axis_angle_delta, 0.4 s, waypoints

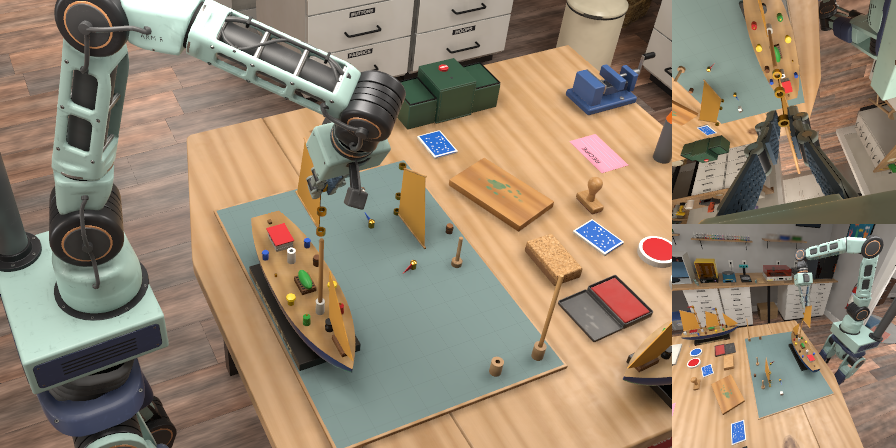R 371 -114 389, 3 50 -86, -100 5 0, 14. Base. Camera -90 -999 1254, 35 64 -69, 89 -46 3

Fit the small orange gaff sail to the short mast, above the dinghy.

position: -0.1 -0.1 -0.6; rotation: -0.35 0.88 0.31 0.3; gripper: 0.0
